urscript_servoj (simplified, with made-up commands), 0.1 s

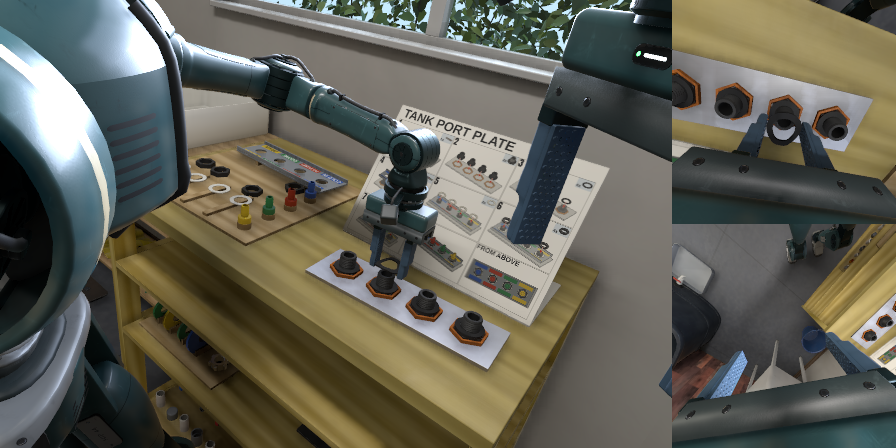R joints -17 132 36 106 -49 89 -144, 383 -290 1226, 0 0 -100, 0 100 0, 110. L joints 75 40 -87 94 78 -85 96, 484 182 922, 0 0 -100, -67 74 0, 45. Torso joints 449. Base. Camera 198 -449 1341, 24 85 -46, 97 -20 13
right: servoj([-0.3043, 2.2992, 0.6217, 1.8541, -0.8535, 1.5572, -2.5217])
right: rq_move(0)
left: servoj([1.3139, 0.6941, -1.5120, 1.6343, 1.3679, -1.4765, 1.6753])
left: rq_move(151)
set_torso([0.449])
set_base([0.000, 0.000, 0.0000])

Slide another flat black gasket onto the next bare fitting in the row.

right: servoj([-0.3048, 2.2988, 0.6213, 1.8554, -0.8542, 1.5560, -2.5211])
left: servoj([1.3048, 0.6919, -1.5290, 1.6334, 1.3548, -1.4562, 1.6806])
